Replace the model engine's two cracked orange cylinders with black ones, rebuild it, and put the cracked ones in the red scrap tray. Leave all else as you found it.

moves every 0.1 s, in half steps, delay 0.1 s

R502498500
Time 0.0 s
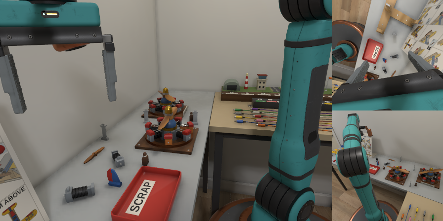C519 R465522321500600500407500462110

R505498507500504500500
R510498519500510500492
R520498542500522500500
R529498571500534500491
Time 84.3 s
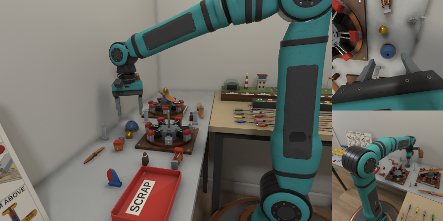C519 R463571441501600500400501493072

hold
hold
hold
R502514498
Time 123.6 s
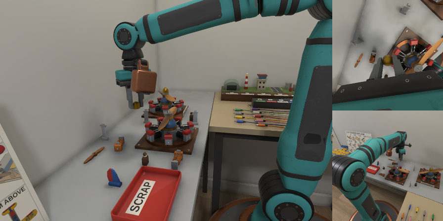C519 R475553422499600500585500553027

R624458486500442498500
R608482486502448498500
R579512490500462498500
R553534493500476500500
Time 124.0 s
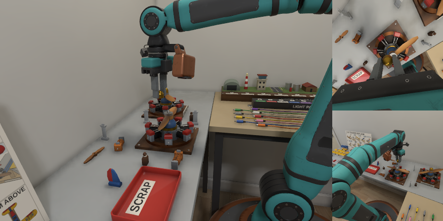C519 R496546419499600500562500579027

R528552497500488500500
R512558497
R504548498
R500534498
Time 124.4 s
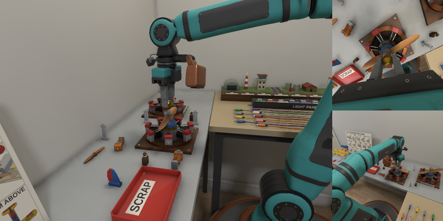C519 R501555418500600500555500583027

R500516498
hold
hold
R502500498500544500500
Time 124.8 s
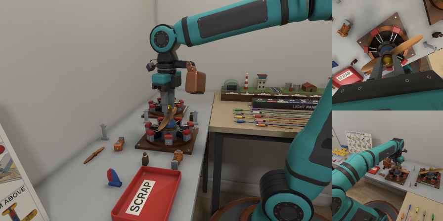C519 R501558418500600500555500583027

R504500496500590500500
R504500496500624500500
R502500496500632500500
R502500496498632500500
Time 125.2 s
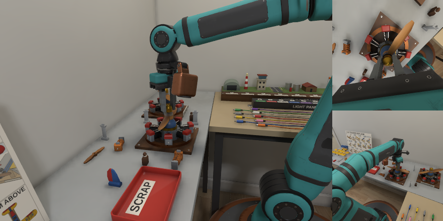C519 R501558419500600500589500545027

R502500496498634500500
R502500496500634500500
R500500496500632500500
R500498496500632500500
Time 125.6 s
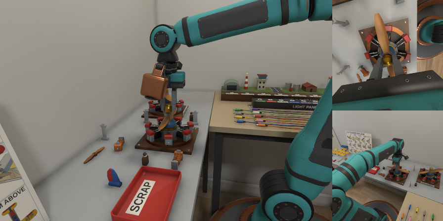C519 R501558419500600500590500456027

R500498496500632500500
R500498496500634500500
R500498496500634502500
R498498498500634502500
